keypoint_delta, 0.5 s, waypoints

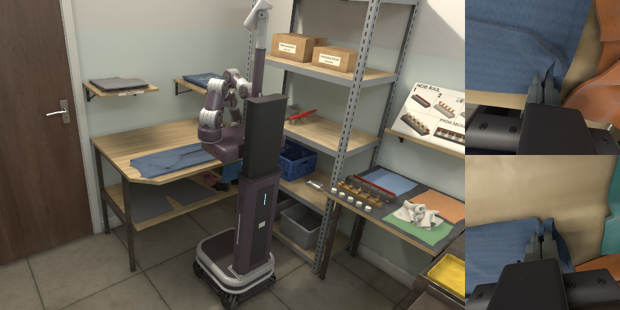R -53 926 2151, 0 100 0, 78 0 63, 7. L 74 927 2010, 1 100 1, 78 -1 62, 7. Base. Camera 1744, 3 43 90, 100 -6 0

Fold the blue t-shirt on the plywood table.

R495504496502500502495500496 L495503496494500496501499501 B500500500
